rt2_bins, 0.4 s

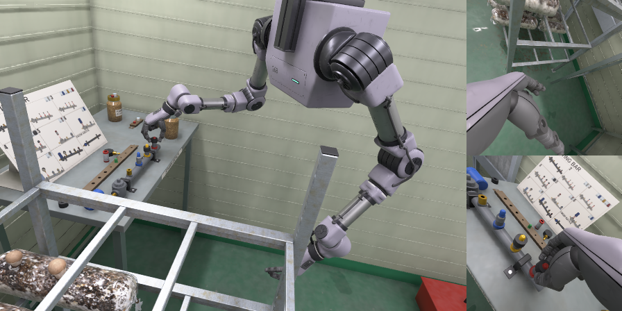R 402 -411 964, 0 0 -100, 99 -17 0, 26, tips 15 26 125, 22 66 126, 5 67 126, -12 43 56, -28 40 51. L 49 136 758, 29 -85 -44, -56 -52 64, 96, tips 15 12 123, 26 -105 124, 5 -106 125, -16 -106 122, -40 -102 103. Base. Camera 547 742 1546, -36 -80 -48, -93 34 13

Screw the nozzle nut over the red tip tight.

0 128 128 128 128 128 128 149 128 126 128 128 132 128 128 131 128 128 127 134 128 126 134 128 128 128 128 128 128 0 128 128 128 128 128 128 128 128 128 128 128 128 128 128 128 128 128 128
